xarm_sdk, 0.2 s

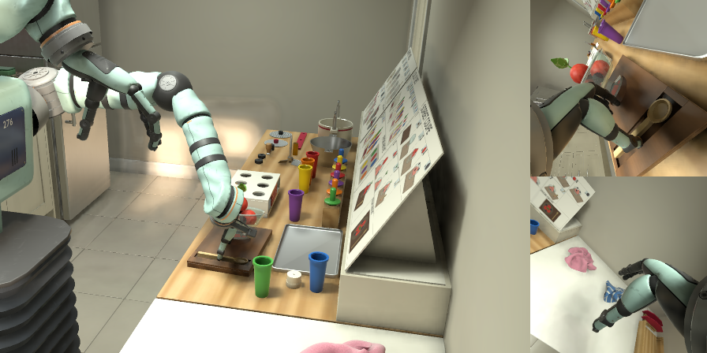R 480 -289 463, 0 0 -100, 100 0 0, 81, tips 13 -10 103, 18 89 104, 3 90 105. L 495 233 30, -23 7 -97, -6 -100 -6, 46, tips 14 3 103, 13 -73 106, 5 -37 62. Base. Camera 795 -970 697, -16 92 -36, 98 18 3
right.set_servo_cartesian([479.9, -288.7, 463.0, 180.0, 0.0, 90.0])
right.set_gripper_position(850)
right.move_thumb(12.6, -10.4, 103.3)
right.move_index(17.8, 89.0, 104.3)
right.move_middle(3.4, 89.6, 105.3)
left.set_servo_cartesian([494.7, 232.8, 30.1, -176.6, 13.5, -2.5])
left.set_gripper_position(482)
left.move_thumb(13.8, 3.5, 103.2)
left.move_index(12.7, -72.9, 105.5)
left.move_middle(5.4, -36.8, 61.9)
base.move(0.0, 0.0, 0.0)

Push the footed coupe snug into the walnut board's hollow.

right.set_servo_cartesian([480.4, -290.3, 462.6, 180.0, 0.0, 90.0])
left.set_servo_cartesian([495.2, 229.8, 31.5, -176.5, 13.5, -2.5])
left.set_gripper_position(598)
left.move_thumb(18.1, 12.9, 99.8)
left.move_index(12.4, -74.1, 104.8)
left.move_middle(5.4, -36.7, 61.3)
base.move(0.0, -0.1, 0.0)
